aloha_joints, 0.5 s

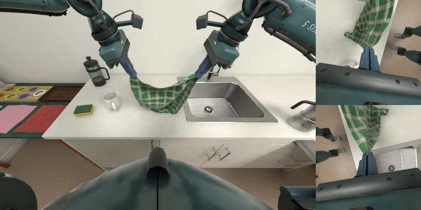R joints 99 48 -73 106 -78 90 -30, 458 -150 1226, 19 30 -93, 98 -1 19, 2. L joints 135 36 -118 104 -55 63 -35, 457 90 1228, 18 -30 -94, -98 0 -20, 2. Torso joints 492. Base. Head 0 46. Camera 110 0 1421, 70 0 -72, 0 -100 0
[2.351, 0.622, -2.062, 1.814, -0.963, 1.097, -0.608, 0.01, 1.728, 0.839, -1.266, 1.849, -1.361, 1.578, -0.525, 0.02, 0.492, 0.000, 0.000, 0.000, -0.002, 0.799]

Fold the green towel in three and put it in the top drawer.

[2.548, 0.615, -1.967, 1.749, -0.849, 1.277, -0.599, 0.02, 1.934, 0.812, -1.162, 1.789, -1.240, 1.746, -0.483, 0.00, 0.491, 0.000, 0.000, 0.000, -0.002, 0.799]
